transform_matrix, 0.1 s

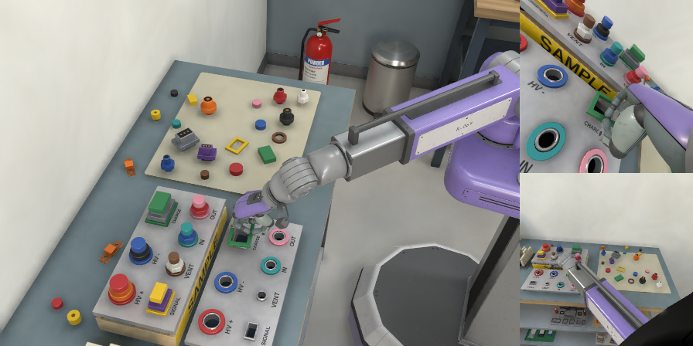R 536 476 53, -7 -2 -100, 99 13 -7, 0, tips 17 38 104, 20 55 103, 7 33 77, -8 29 70, -17 31 62. Base. Camera 230 1204 1086, 25 -64 -72, -93 -38 1
matrix: -0.129 0.989 -0.073 0.536 0.992 0.128 -0.017 0.476 -0.007 -0.075 -0.997 0.053; gripper: 0.000; thumb: 0.017 0.038 0.104; index: 0.020 0.055 0.103; middle: 0.007 0.033 0.077; ring: -0.008 0.029 0.070; little: -0.017 0.031 0.062
base: 0.000 0.000 0.000

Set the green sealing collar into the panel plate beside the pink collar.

matrix: -0.130 0.989 -0.075 0.536 0.992 0.129 -0.012 0.478 -0.002 -0.076 -0.997 0.046; thumb: 0.018 0.041 0.102; index: 0.020 0.053 0.102; ring: -0.008 0.029 0.069; little: -0.016 0.031 0.062
